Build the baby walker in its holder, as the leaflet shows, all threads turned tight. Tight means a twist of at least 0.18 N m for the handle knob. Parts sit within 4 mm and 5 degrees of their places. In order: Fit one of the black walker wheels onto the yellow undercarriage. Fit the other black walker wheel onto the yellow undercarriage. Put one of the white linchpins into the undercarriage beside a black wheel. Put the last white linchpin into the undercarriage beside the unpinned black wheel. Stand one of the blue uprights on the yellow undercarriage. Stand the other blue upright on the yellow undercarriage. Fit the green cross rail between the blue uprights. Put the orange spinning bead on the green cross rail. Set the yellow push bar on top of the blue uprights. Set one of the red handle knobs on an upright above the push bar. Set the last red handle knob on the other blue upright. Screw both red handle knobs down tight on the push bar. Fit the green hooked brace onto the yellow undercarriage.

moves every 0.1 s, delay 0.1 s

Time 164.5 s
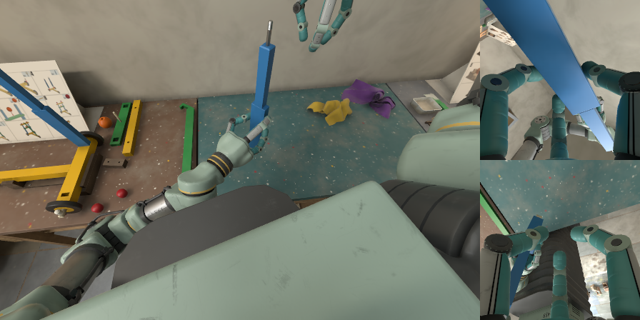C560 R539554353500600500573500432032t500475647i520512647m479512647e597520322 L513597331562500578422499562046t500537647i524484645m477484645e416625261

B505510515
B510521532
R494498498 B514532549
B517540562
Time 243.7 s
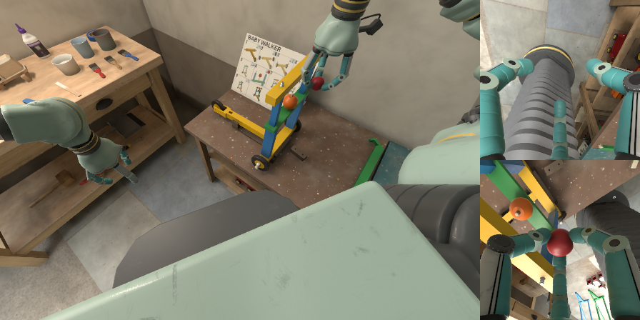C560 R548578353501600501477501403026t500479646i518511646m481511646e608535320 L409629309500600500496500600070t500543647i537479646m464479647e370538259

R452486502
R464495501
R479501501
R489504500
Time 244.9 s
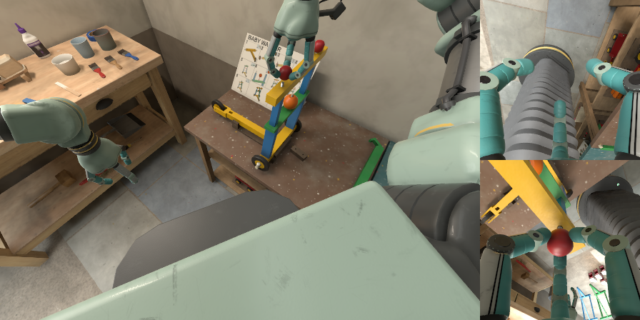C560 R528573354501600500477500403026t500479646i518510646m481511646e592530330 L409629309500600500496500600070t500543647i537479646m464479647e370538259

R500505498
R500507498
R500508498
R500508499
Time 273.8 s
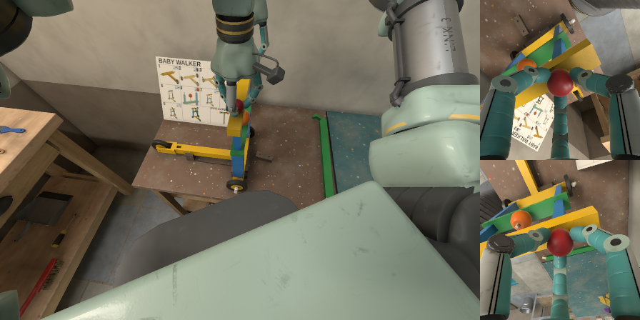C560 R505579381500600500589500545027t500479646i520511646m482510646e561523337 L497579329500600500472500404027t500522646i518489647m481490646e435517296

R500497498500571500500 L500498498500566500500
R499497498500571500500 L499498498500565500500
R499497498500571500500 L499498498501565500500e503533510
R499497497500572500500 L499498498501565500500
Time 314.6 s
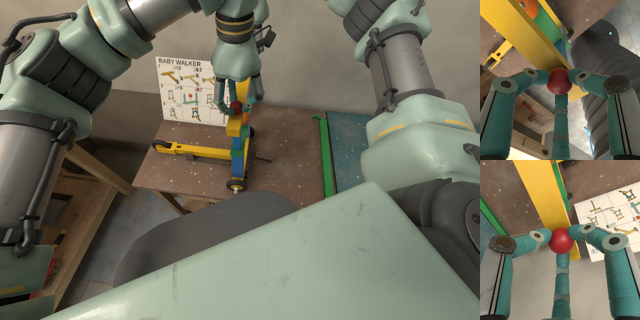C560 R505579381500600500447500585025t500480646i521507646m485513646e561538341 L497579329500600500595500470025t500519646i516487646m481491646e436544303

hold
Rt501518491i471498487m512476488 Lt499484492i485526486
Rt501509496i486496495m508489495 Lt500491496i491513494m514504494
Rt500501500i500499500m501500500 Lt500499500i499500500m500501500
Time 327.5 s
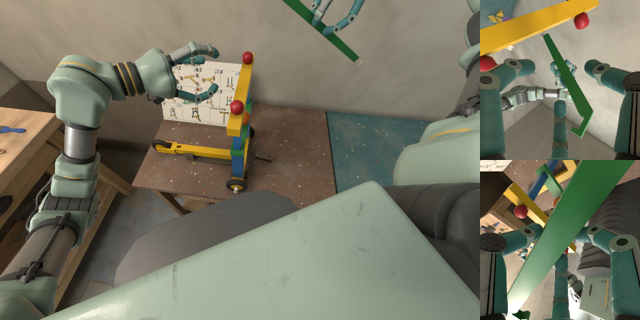C560 R544552373448584485537506407041t500468647i522515645m478515645e603534323 L480567346583516554444514582067t500541646i536479647m464479647e404606274

R446457487517465515500 L490507509476499456500e534541478
R443463488517465516500i499494499m500494499 L490507509476501456500
R441472488518466516500 L491507510477505456500
R440482490518466517500 L491507510477507456500
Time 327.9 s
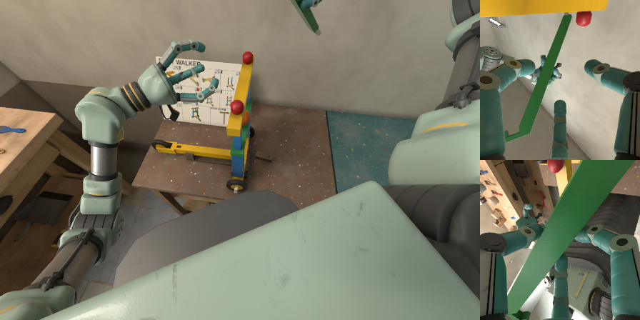C560 R527539369442578478566531432041t500468647i522515645m478515645e593528328 L477569350583489554461559571067t500541646i536479647m464479647e413619266

R440494491518467517500 L492506511478510456500
R441506493517467518500 L492505511478513457500
R445520496517467519500 L493504512480515458500
R450531499518467520500 L495503512481517460500
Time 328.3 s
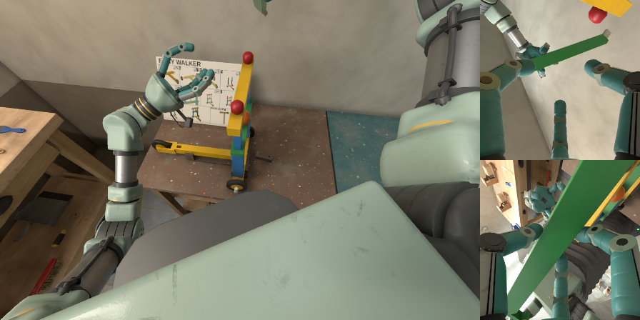C560 R508537367437572470578554468041t500468647i522515645m478515645e583528334 L474570354578463551504584554067t500541646i536479647m464479647e424626262

R457541502518468520500 L499499513484516465500
R463546504517469520500 L503496513487514471500
R470546504515473518500i500494499m499493500 L507491511491510480500
R476541504513477516500 L509489509495507487500
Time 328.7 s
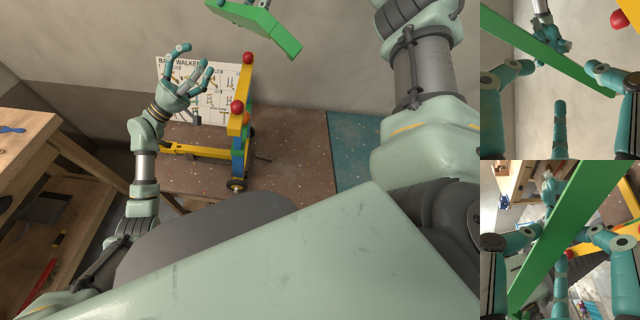C560 R494550368435564460568573507041t500468647i522515645m478515645e574537339 L474570358568444547544582535067t500541646i536479647m464479647e435628263

R482531502510483512500 L509489506
R488521501508488509500 L507491504499502497500
R493512499505493505500 L504494502
L502496500
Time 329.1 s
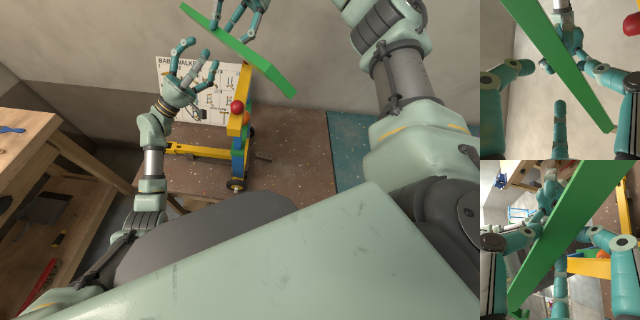C560 R489561369435560454554580527041t500468647i522515645m477515646e568545341 L477567361565439545553579530067t500541646i536479647m464479647e440626266

hold
hold
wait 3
R499498497
R499498496
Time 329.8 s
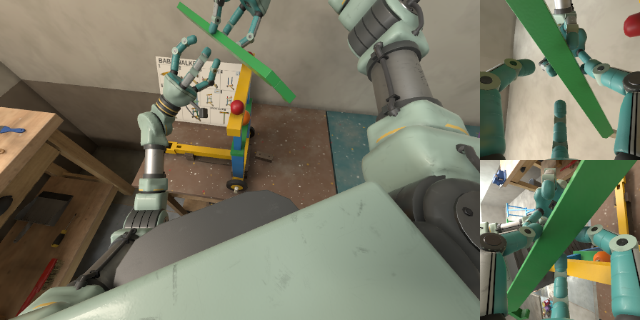C560 R488562369435560454552580529041t500468647i522515645m477515646e567546341 L477567361565440546553580530067t500541646i536479647m464479647e440626267

hold
hold
hold
L501497499
L503495501
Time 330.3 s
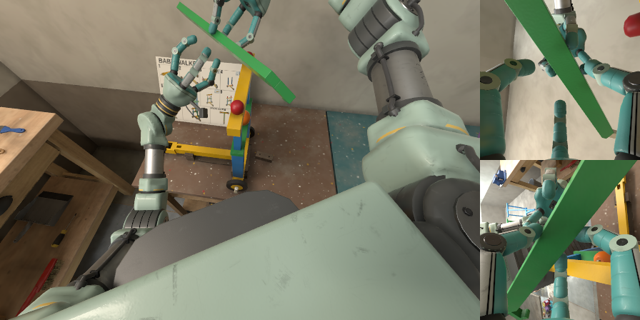C560 R488562369435560454552580529041t500468647i522515645m477515646e567546341 L477567361565440546553580530067t500541646i536479647m464479647e440626267

L508491504
L512488507
L515485509
L516484510
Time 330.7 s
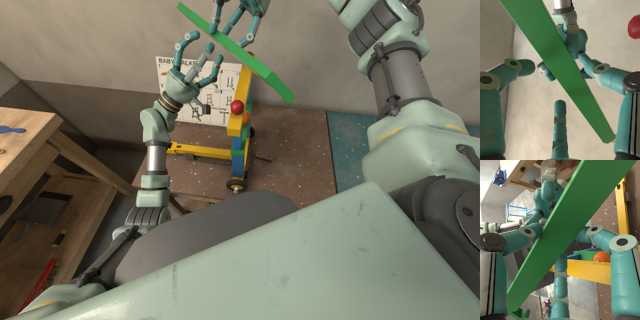C560 R488562369435560454552580529041t500468647i522515645m477515646e567546341 L480565363565440545553580530067t500541646i536479647m464479647e441625269

L513485508
Rt500510497m501493499 L510488505
L505493502
hold
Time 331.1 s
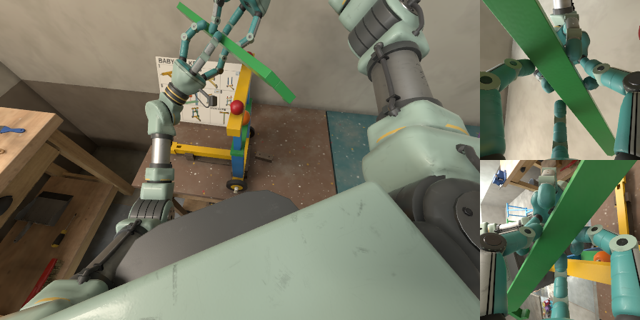C560 R488562369435560454552580529041t500468647i522515645m477515646e567546341 L484561366565440545553580530067t500541646i536479647m464479647e444622273

hold
hold
Lt500496500i496502500m504502500
Lt500488500i489506500m511506500
Li489506500
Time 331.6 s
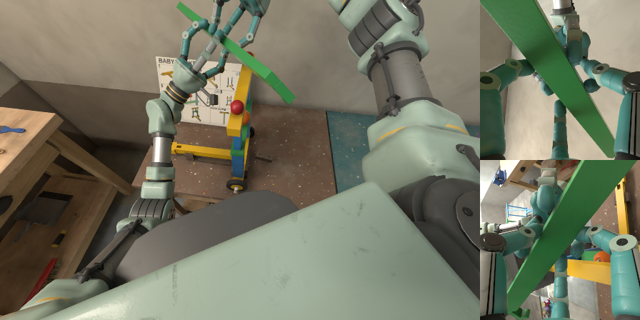C560 R488562369435560454552580530041t500468647i522515645m477515646e567546341 L484560366565440546553580530063t500539646i535480647m466480647e444621273

Lt500488500i489507500m511506500
Lt500500499i498502499m502501499
Lt500497498i496504497m504504497
Lt500495497i495505496m505505496
Lt500492498i493507497m507507497
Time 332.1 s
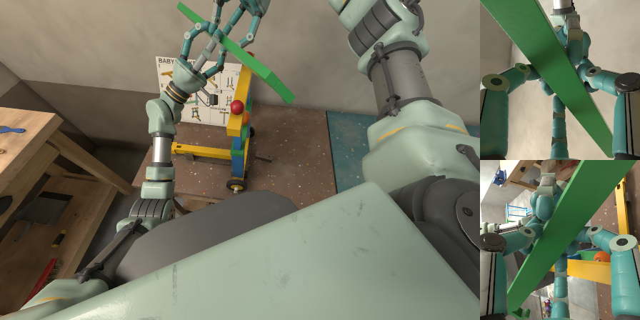C560 R488562369435560454553580530041t500468647i522515645m477515646e567546341 L484560366565440545553580530045t500532646i525484646m475484646e444621273

Lt500491498i495506498m505506498
Lm504506499
Lt500492498m503506499
Li497507499m503507499
hold
Rt500505499i501497500m500496499
Rt500499500i500499500m500499500
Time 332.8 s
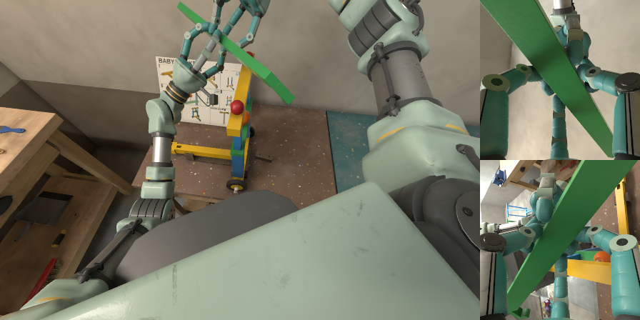C560 R488562369435560454553580530041t500468647i522515645m477515646e567546341 L484560366565440546553580530043t500532646i524484646m476485646e444621273

Rt500498500i501501500m499501500
Rt500497500i503501500m497501500
Rt500496500i504501500m496501500
Rt500493499i509503500m490503500 Li498507498m502507498
Rt500492499i514504500m485505500
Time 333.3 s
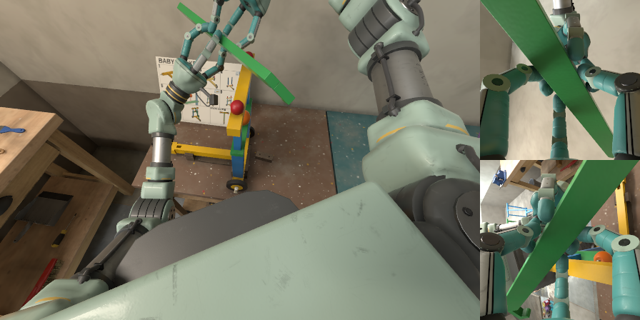C560 R488562369435560454552580529048t500465647i524518646m476518646e567546341 L484560366565440546553580530043t500532646i524485646m476485646e444621273

Ri515504500m485504500
Rm491502500
Ri502501501m499500500 Li499506499m501506499
Ri498499501
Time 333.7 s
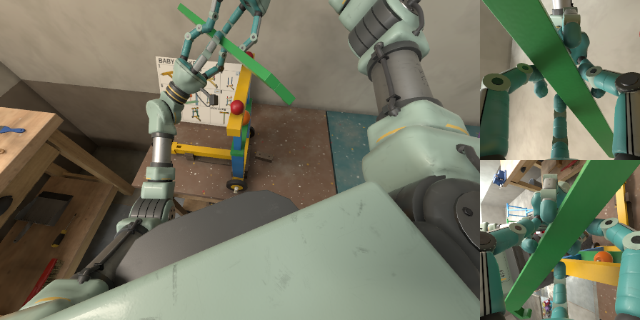C560 R488561369435560454552580529072t500457646i539522646m461522646e567546341 L484560366565440546553580530043t500533647i524486646m476487646e444621273

hold
Rt500501500m502500500
Le492497503
Le486496504
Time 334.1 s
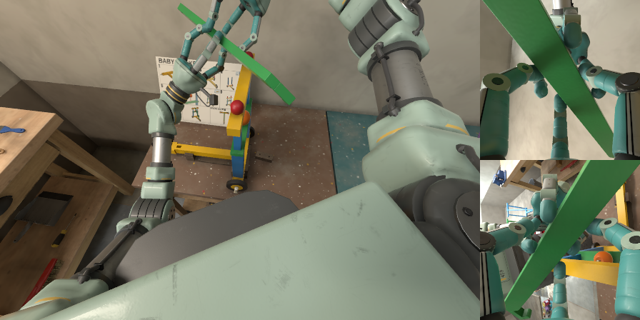C560 R488562369435560454552580529070t500457646i537521647m462522646e567546341 L484560366565440546553580530043t500533647i524486646m476487646e444621273

R500498498
R501497499 L498499497e488497502
R505494501 L496501496499500500500
R509490504 L492504493497499499500
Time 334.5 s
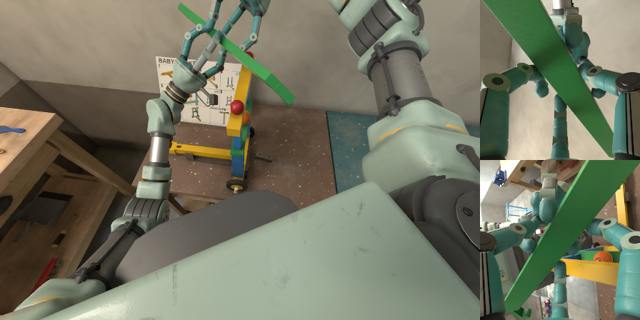C560 R488561369435560454552580529069t500458646i537521647m463522646e567546341 L484560366565440546553580530043t500533647i524486646m476487646e440621273

R513484507 L486509490492498498500
R515478509 L479516486486495497500
R515474508 L472523484480493496500e459517467
R512473506 L469530484475490494500e445513463
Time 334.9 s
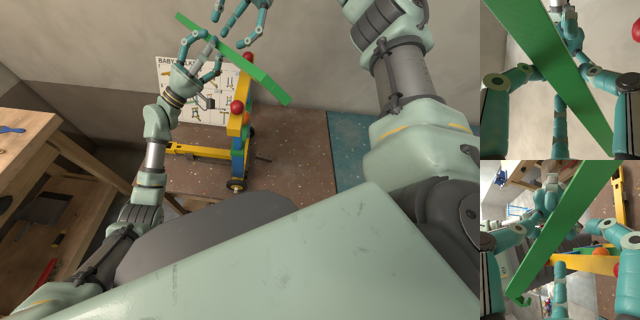C560 R492558372435560454552580529069t500458646i537521647m463522646e566542341 L481563364564442551553581525043t500533647i524486646m476487646e435624269

R509475504 L470535485473489492500e429500465
R506478501 L474538487472488491500e421485474
R503482500 L477540490473487490500e424472485
R502487498 L480545493471486489500e437467494
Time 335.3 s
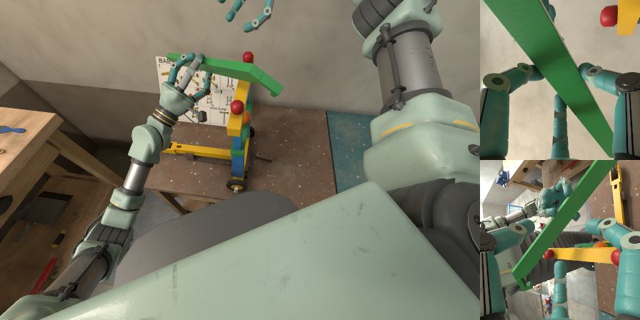C560 R496550375435560454552580529069t500458646i537521647m463522646e564536341 L472574361553455572557581508043t500533647i524486646m476487646e415626258

R501491498 L482552495470483487500
L484557495469481486500
L488560496470481487500
L491556496474483488500
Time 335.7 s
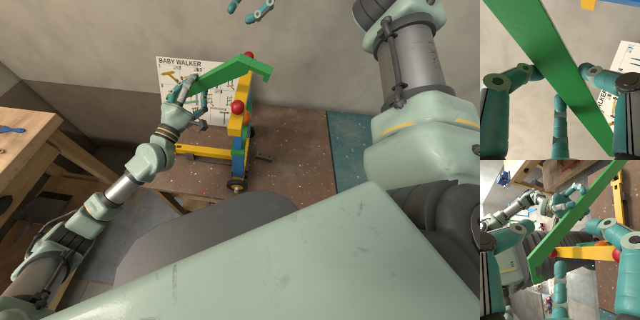C560 R497547375435560454553580529069t500458646i537521647m463522646e563533341 L466591360534476591568573494043t500533647i524486646m476487646e399618255

L494548497480486490500
L496537497486490493500
L497526498492494496500
L498515498496497498500
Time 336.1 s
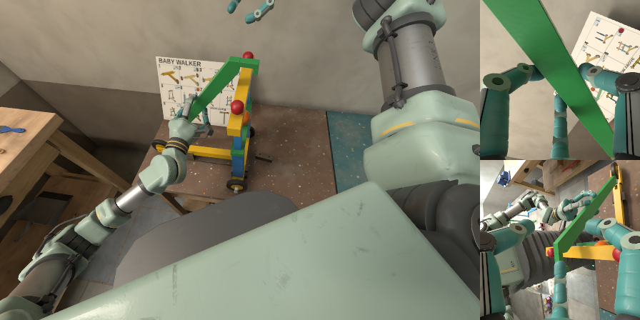C560 R497547375435560454552580529069t500458646i537521647m463522646e562533341 L462609360517497599577562489043t500533647i524486646m476487646e402621254

hold
hold
hold
L500498499
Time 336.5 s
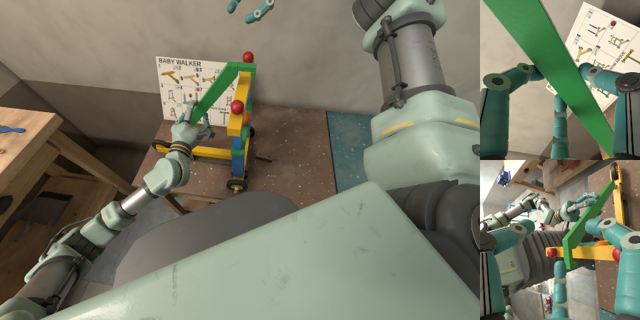C560 R497547375435560454552580529069t500458646i537521647m463522646e562533341 L462613359514501599579560488043t500533647i524486646m476487646e403622253

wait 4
R499500496 L500497499
hold
hold
hold
L499500498
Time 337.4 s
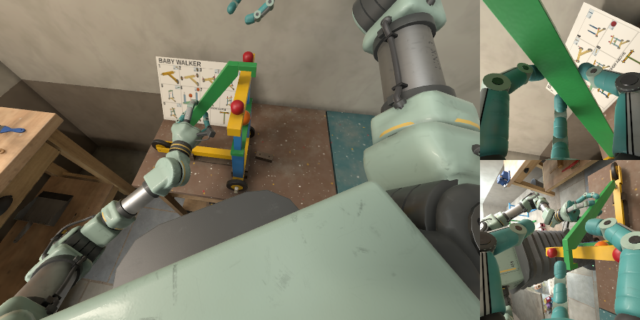C560 R496547375435560454552580530069t500458646i537521647m463522646e563533341 L462613360514501599579561488043t500533647i524486646m476487646e403622253

L499502498499501500500
L498505498
L498507498498502500500
L498507499
L498506499
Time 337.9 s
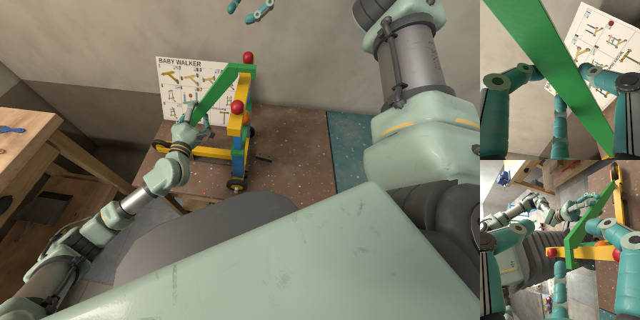C560 R496547375435560454552580529069t500458646i537521647m463522646e563533341 L462614360515502599579560487043t500533647i524486646m476487646e403622253

L499503499499501500500
hold
hold
hold
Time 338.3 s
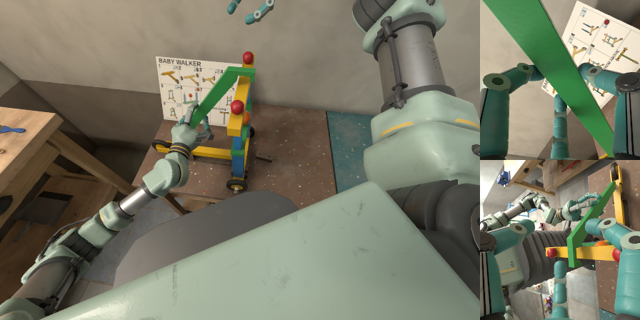C560 R496547375435560454552580529069t500458646i537521647m463522646e563533341 L462617360516503599578560485043t500533647i524486646m476487646e402622253

L500499498
L500500498
L500503498
L499506498
L499506498
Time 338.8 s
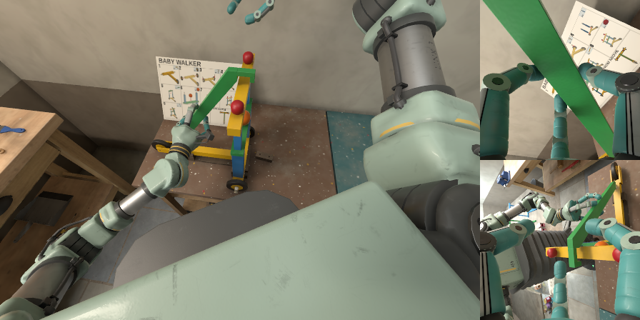C560 R496547375435560454552580529069t500458646i537521647m463522646e563533341 L462617360516504599578560485043t500533647i524486646m476487646e402622252

L499505498
L499502499501500500500
hold
hold
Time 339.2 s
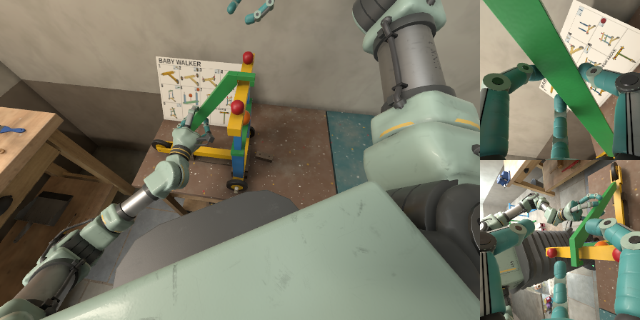C560 R496547375435560454552580529069t500458646i537521647m463522646e563533341 L462619360517503599578560485043t500533647i524486646m476487646e403623251

hold
hold
L500501498
L500504498
L499508498
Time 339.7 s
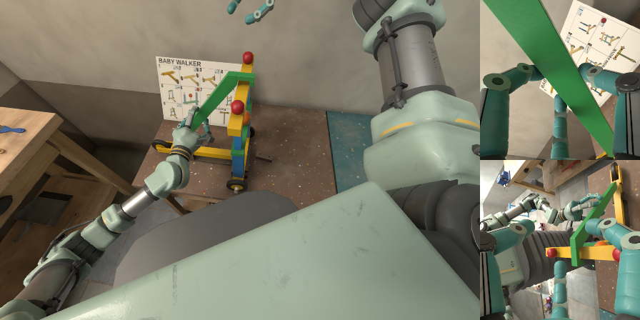C560 R496547375435560454552580529069t500458646i537521647m463522646e563533341 L462620360516503599578561485043t500533647i524486646m476487646e403623251

L499510498
L499509498
L500506499
hold
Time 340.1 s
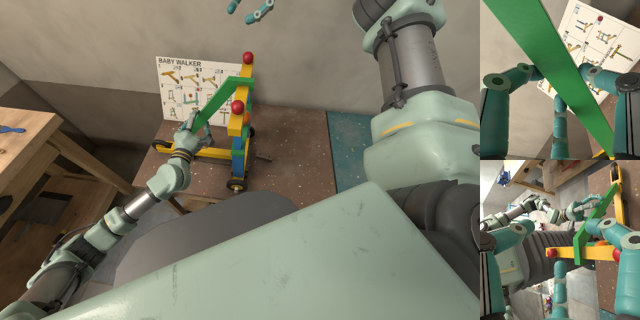C560 R496547375435560454552580529069t500458646i537521647m463522646e563533341 L461623360517503599578561485043t500533647i524486646m476487646e404625250

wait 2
Lt500492497i499504499m501504499
L499498498t500497499i500501500m500501500
Lt500501500i501500500m499500500
Lt500502500i502499500m498499500
Lt500503500i504498500m497498500
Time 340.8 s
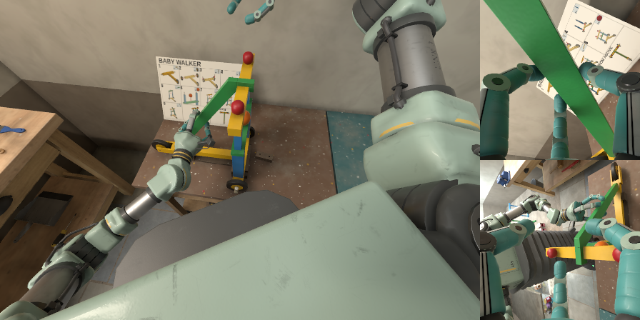C560 R496547375435560454552580529069t500458646i537521647m463522646e563533341 L461624360516503599578561485045t500535647i524486646m475486646e404625249

Lt500503500i505498500m496498500
Lt500504500i507496501m493496501
Lt500502500
Lt500500499
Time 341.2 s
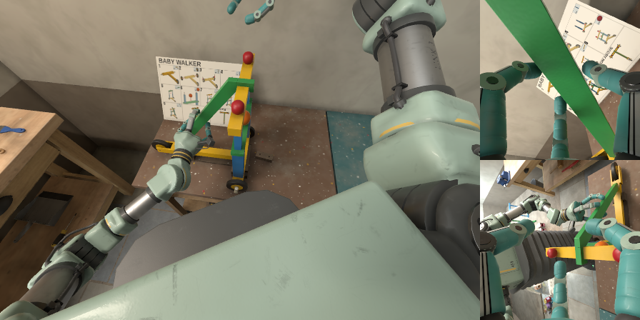C560 R496547375435560454552580529069t500458646i537521647m463522646e563533341 L461624360517503599578561485056t500539647i530483646m470483646e404625249

Lt500499500i502499500m498498500
L500499498t500499500
L499499494i501499500
L498499489
L496498481
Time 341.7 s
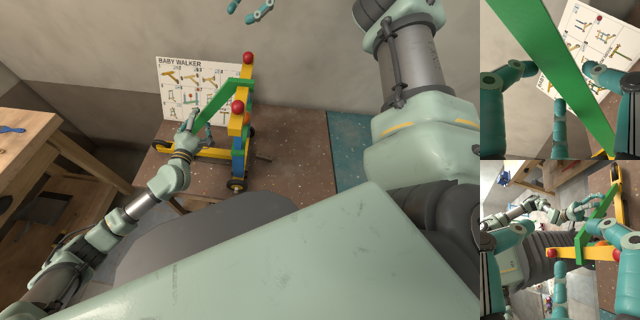C560 R496547375435560454552580529069t500458646i537521647m463522646e563533341 L461624359516503599578561485060t500538647i533481647m467481647e404625249

L495497473e492504481
L494497467e490504476
L494497465e490504474
L495498469e491503478
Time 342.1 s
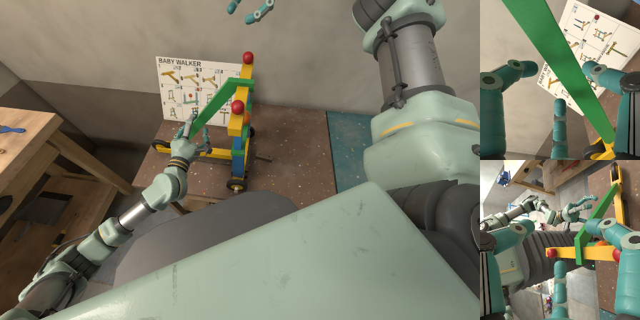C560 R496547375435560454552580529069t500458646i537521647m463522646e563533341 L460624351517503599578561485061t500538647i533481647m467481647e402626244

L496498475e493502482
L497498485
hold
hold
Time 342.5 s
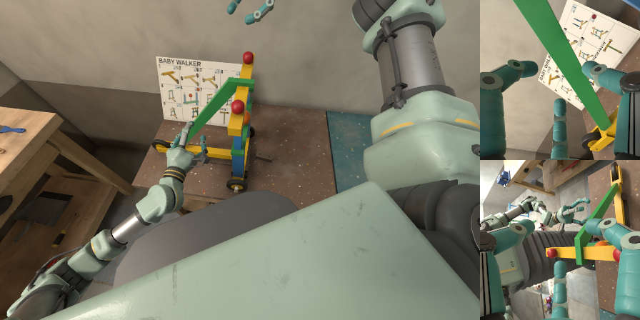C560 R496547375435560454552580529069t500458646i537521647m463522646e563533341 L459623344517503599578561485061t500538647i533481647m467481647e399627237

L500499498
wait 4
L500500499
hold
hold
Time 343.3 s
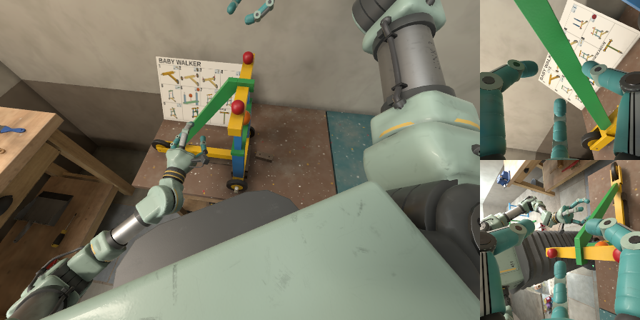C560 R496547375435560454552580530069t500458646i537521647m463522646e563533341 L459623344516503599578560485061t500538647i533481647m467481647e399627236

hold
hold
L495498495500500503500t500491500i493504500m507504500
L488498490501500506500t500488500i490506500m510506500
L477498482502501511500t500488500i490506500m511506500
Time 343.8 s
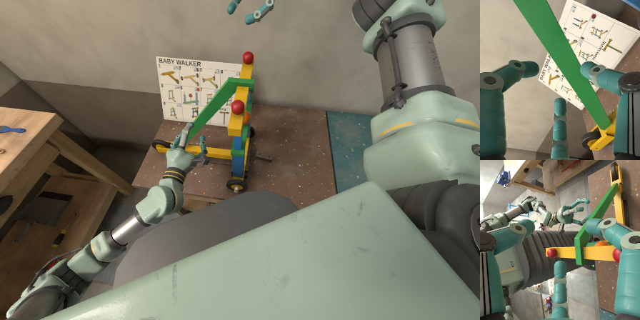C560 R496547375435560454552580529069t500458646i537521647m463522646e562533341 L458624343516503599577561485053t500534647i530482647m470483647e399627236

L466499475503501516500t500498499i498501499m502501499
L454500467504501522500t500495498i494504498m506504498
L445502460505501527500t500499500i499500500m501501500
L438504455505501530500t500495499i495503499m505503499
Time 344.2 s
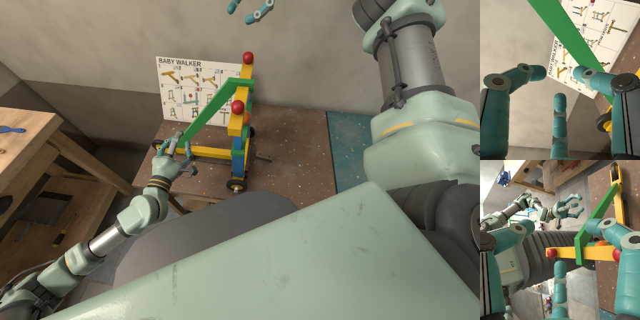C560 R496547375435560454552580529069t500458646i537521647m463522646e563533341 L447624336517503599565575487035t500525646i523487646m478487646e390622229

L435506453506501532500t500494499i493504498m508504498
L435507453506501533500t500499501i499501501m501500501e466461441
L437508455506501532500t500500501i500500501m501500500
L444508459505501529500t500497499i496502499m504502499
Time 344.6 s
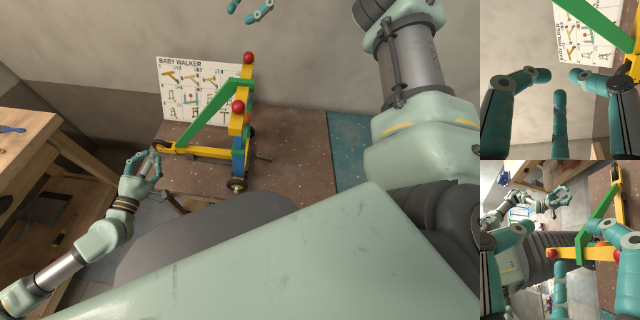C560 R496547375435560454552580530069t500458646i537521647m463522646e563533341 L427626321517503599535593491027t500522646i519489645m482489646e376610212

L452507465504501524500t500501501i501500501m498499501
L465505474503500518500t500502501
L475503482502500513500t500503501
L487500489
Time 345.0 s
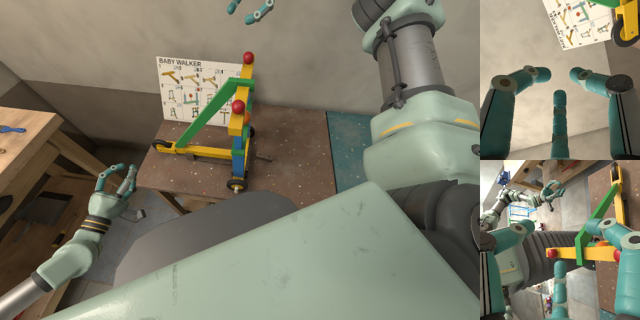C560 R496547375435560454553580530069t500458646i537521647m463522646e563533341 L412629311517503599509599495028t500523647i519489646m481489646e370599198

L494499495
L499499497501500501500
L500499499
hold
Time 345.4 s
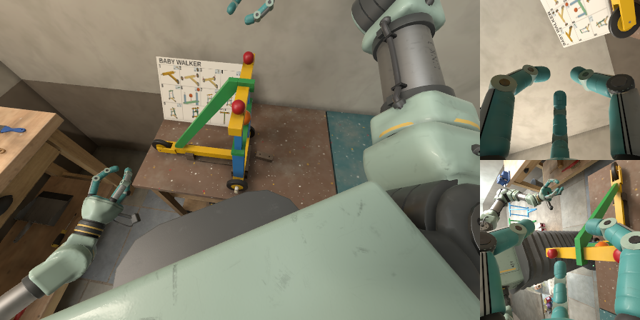C560 R496547375435560454553580529069t500458646i537521647m463522646e563533341 L409629309517503599504600496030t500523647i520489647m480488647e369596195

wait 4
L502499500
hold
hold
hold
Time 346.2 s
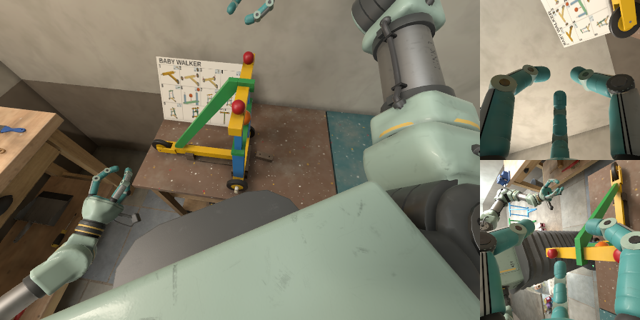C560 R496547375435560454553580530069t500458646i537521647m463522646e563533341 L409629309517503599504600496030t500523647i520489647m480488647e369596196

hold
B499499500
B495493500
B488485500
B481476501
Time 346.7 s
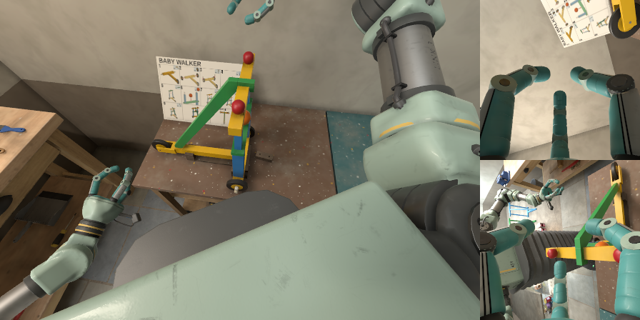C560 R497547375435560454553580529069t500458646i537521647m463522646e564533341 L410629309517503599505600496030t500523647i520489647m480488647e370596195

B475469501
B470462500
B465455500
B461450500
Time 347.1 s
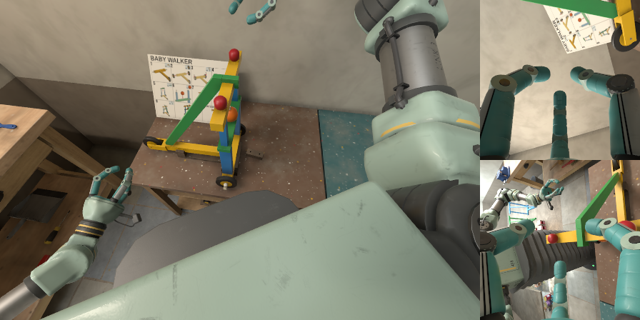C560 R498547375435560454553580530069t500458646i537521647m463522646e565534341 L411629309517503599504600496030t500523647i520489647m480488647e370596195

B457446501
B455444501
B454442501
B454441501
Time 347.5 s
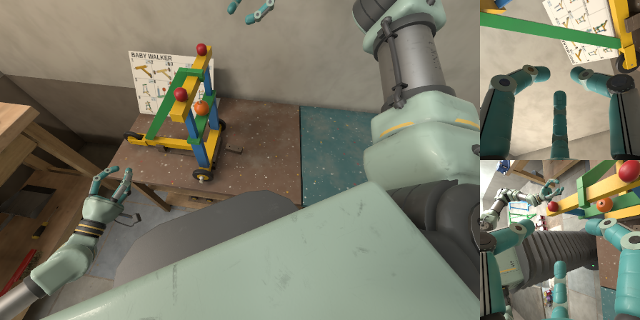C560 R497547375435560454553580529069t500458646i537521647m463522646e563533341 L410629309517503599504600496030t500523647i520489647m480488647e369596195

B454441500
B456444501
B458447500
B462452501
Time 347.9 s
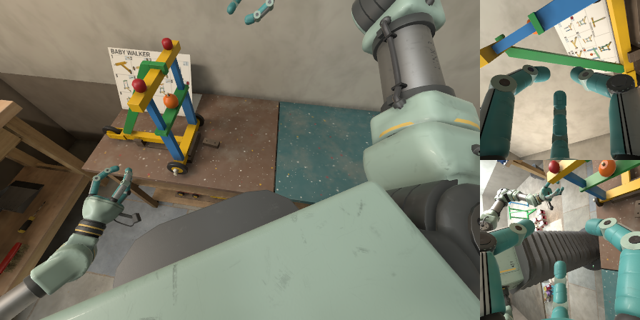C560 R496547375435560454552580530069t500458646i537521647m463522646e562533341 L409629309517503599504600496030t500523647i520489647m480488647e368597196

B466457500
B471464501
B477471500
B483479500
